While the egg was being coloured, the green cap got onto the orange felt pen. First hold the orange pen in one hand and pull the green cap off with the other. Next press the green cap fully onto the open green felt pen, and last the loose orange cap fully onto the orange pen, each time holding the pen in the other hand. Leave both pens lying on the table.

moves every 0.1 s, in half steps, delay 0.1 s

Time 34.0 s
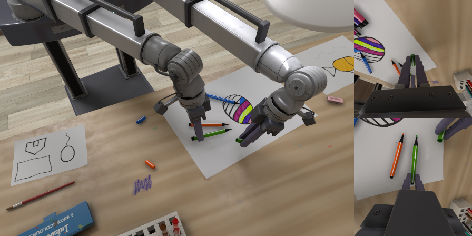C554 R508653344515598491520488403011e479591366 L538651338469595502494500400012e542591357

R480498482516536500500 L494510500497500464500
R488498491508520500500 L496506501496500468500
R495498496504508499500 L496502501497500474500
L498498501498500483500
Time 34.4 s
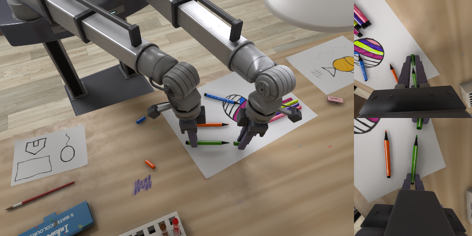C554 R505653340513599499496499400011e478591358 L537654338489599501494500400012e529591359

R499496502500500500500
L499496502
hold
hold
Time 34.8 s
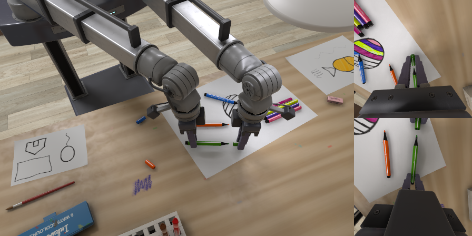C554 R504653340513599499494500400011e477591358 L537654338500600500494500400012e524591360

hold
R498498499 L496498501
L492498500
R498498499501500498500 L485498500
R498496501 L481496501
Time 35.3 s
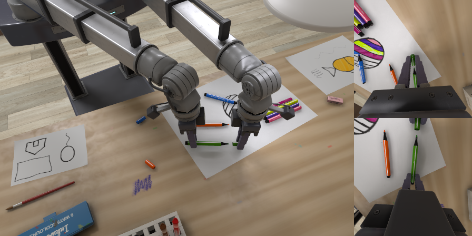C554 R504654340513599499494500400011e477591358 L537654338499600500494500400012e524591360

L479496502
L477496502
L477496502
L477496502
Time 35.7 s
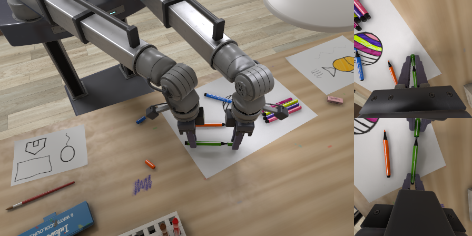C554 R504654340514599500494500400011e477591357 L533654338499600500494500400012e520591360

R502496501 L479498502
R504498501499500498500 L481498503
R506496500 L485498502499500502500
R510496501499500496500 L483498502
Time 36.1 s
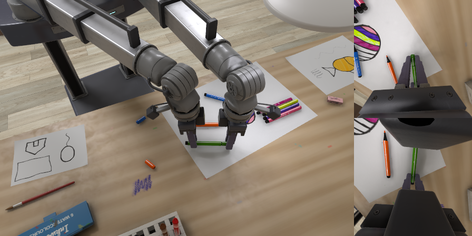C554 R504653340514599499494500400011e477591358 L529654339500600500494500400012e517591361

R516496500 L481498501501500504500
R521496499500500494500 L477496502500502506500
R513496499 L487496503
R506496500 L493496502
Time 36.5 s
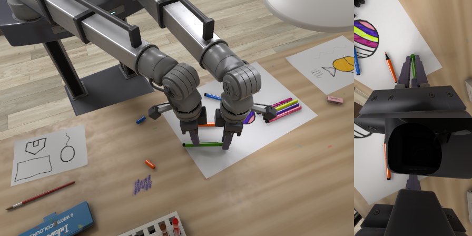C554 R506653340515599499494500400000e478591357 L526654339498600500494500400012e515591361

hold
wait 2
R499498502500500500521
hold
hold
